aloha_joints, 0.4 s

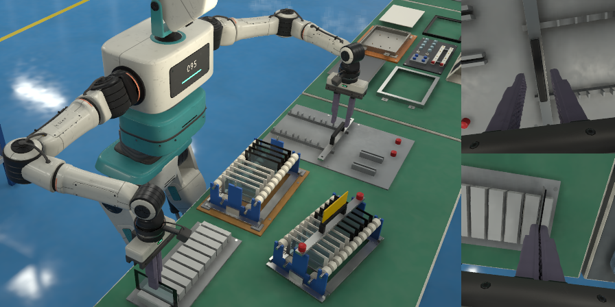R joints 111 90 -117 105 -91 84 -165, 364 -491 80, 0 0 -100, 0 -100 0, 1. L joints 80 64 -81 87 86 -90 -67, 487 414 89, 0 0 -100, -100 0 0, 37. Torso joints 351. Base. Camera 937 -1163 1116, -39 70 -60, 86 51 3
[1.401, 1.116, -1.407, 1.516, 1.495, -1.577, -1.177, 0.29, 1.939, 1.569, -2.037, 1.837, -1.596, 1.474, -2.873, 0.01, 0.351, 0.000, 0.000, 0.000]

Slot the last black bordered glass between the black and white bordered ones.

[1.401, 1.116, -1.407, 1.515, 1.495, -1.577, -1.178, 0.29, 2.033, 1.543, -1.861, 1.868, -1.507, 1.732, -2.815, 0.00, 0.351, 0.000, 0.000, 0.000]
